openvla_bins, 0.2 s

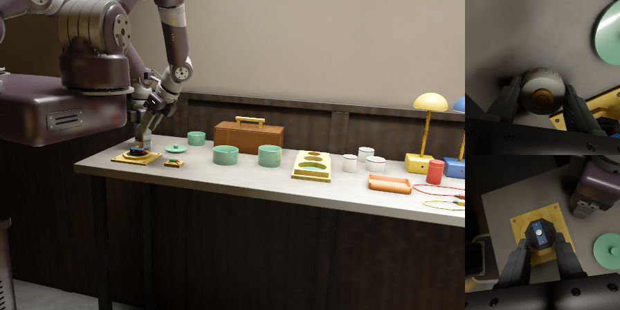R -266 -88 1235, -53 72 44, 41 -24 88, 36. L -312 -43 1379, -4 96 28, 56 25 -79, 58. Base. Camera 379, 4 -96 -28

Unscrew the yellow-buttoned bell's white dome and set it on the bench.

109 132 138 131 109 126 97 128 130 128 128 128 128 131 128 128 128
